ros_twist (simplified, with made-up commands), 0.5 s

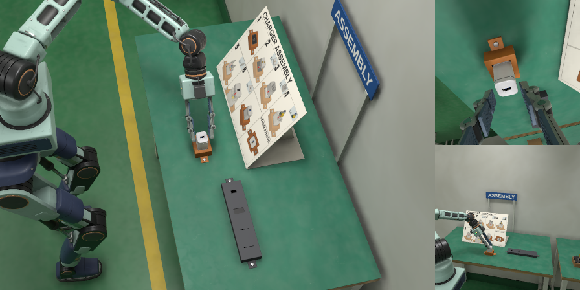R 525 -101 89, -1 -56 -83, 100 0 -1, 43. Base. Camera 311 -1009 1508, 15 51 -85, 97 -22 4

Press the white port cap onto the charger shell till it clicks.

twist: {linear: {x: 0.003, y: 0.098, z: 0.133}, angular: {x: 0.00, y: 0.00, z: 0.00}}
gripper: {position: 0.043}
cmd_vel: {linear: {x: 0.000, y: 0.000}, angular: {z: 0.000}}
